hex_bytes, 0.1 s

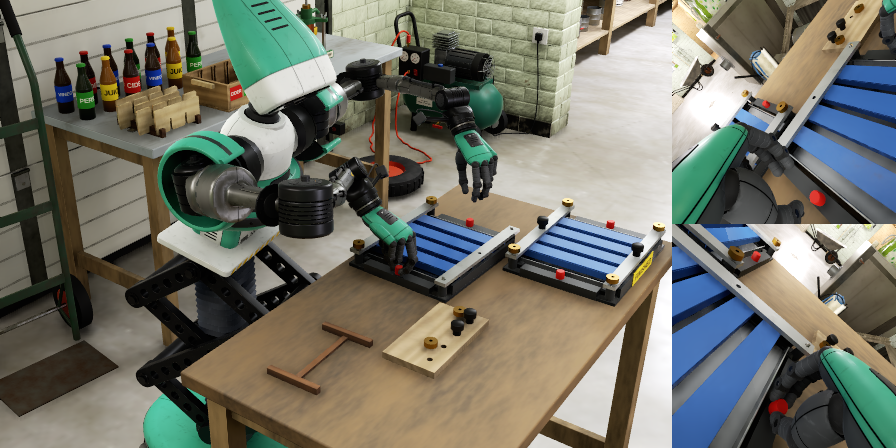R 128 905 1581, 5 100 -4, 82 -6 -56, 8, tips 15 36 123, 25 58 125, 7 60 125, -10 43 56, -22 42 51. L 308 835 1802, 4 100 -6, -44 7 90, 34, tips 15 -22 124, 24 -71 125, 6 -71 125, -10 -40 66, -22 -39 60. Base. Camera 940, 0 45 89, 100 0 0

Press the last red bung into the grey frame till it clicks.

8018067F2800800800FFF800800800800800800800800800800800800800800800800800800800800800A60800800800800800800800800800800800800800800800800800800
